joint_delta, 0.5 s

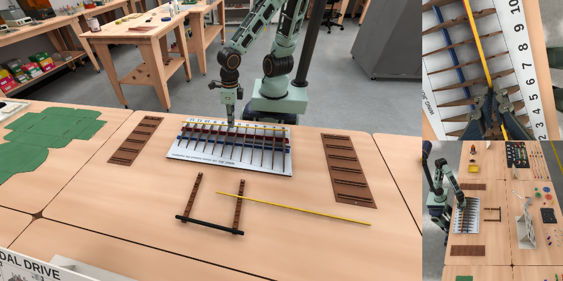R joints -33 14 -71 131 21 47 38, 311 -173 75, 1 3 -100, -100 1 -1, 5. Torso joints 411. Base. Camera 990 -53 611, -70 -23 -68, -25 97 -7

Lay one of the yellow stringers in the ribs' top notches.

R487487486526482484505495 B500500500
